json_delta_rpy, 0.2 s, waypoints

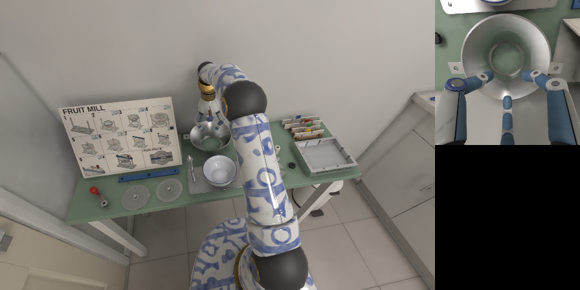R 639 53 942, -1 1 -100, 56 83 0, 56, tips 0 -36 147, 31 18 147, -31 18 147. Base. Head -11 50. Camera 16 137 1548, 63 -12 -77, -19 -98 0

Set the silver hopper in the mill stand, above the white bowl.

{"arm": {"position": {"x": -7.1, "y": -0.6, "z": -4.3}, "index": {"index_x": -0.4, "index_y": -0.4, "index_z": 0.4}, "middle": {"middle_x": -0.4, "middle_y": -0.1, "middle_z": 0.4}}, "base": {"forward": 0.3, "left": -0.2, "turn_left": 0.0}}
